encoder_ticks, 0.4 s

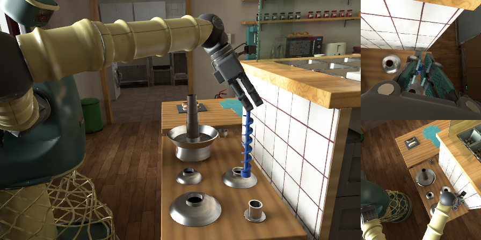R joints 135 59 58 102 87 74 55, 810 -421 354, 51 -13 -85, -26 -97 0, 10. Torso joints 506. Camera 551 -1090 541, 7 94 -32, 99 -9 -4
3585,2722,2707,3211,3036,2891,2676,10,506

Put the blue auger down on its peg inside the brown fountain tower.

3614,2671,2754,3233,3093,2926,2677,0,505
